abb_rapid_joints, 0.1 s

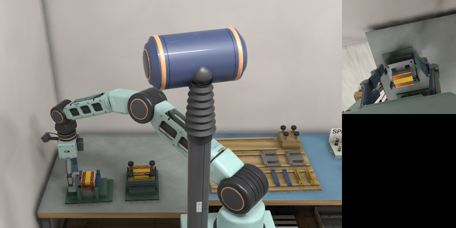R joints -48 61 12 55 -12 65 -32, 424 531 70, 0 0 -100, 100 2 0, 102. Torso joints 346. Base. Camera -963 244 1170, 85 -4 -52, -6 -100 -1
MoveAbsJ [-47.9,60.9,12.4,55.1,-12.0,65.1,-32.1], vmax, fine, tool0;
g_MoveTo 101.8;
Set_torso [346.5];
Set_base [0.0,0.0,0.0];

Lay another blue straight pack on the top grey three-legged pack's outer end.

MoveAbsJ [-46.5,56.0,12.8,58.7,-11.6,66.3,-32.8], vmax, fine, tool0;
Set_base [0.0,-0.1,0.0];
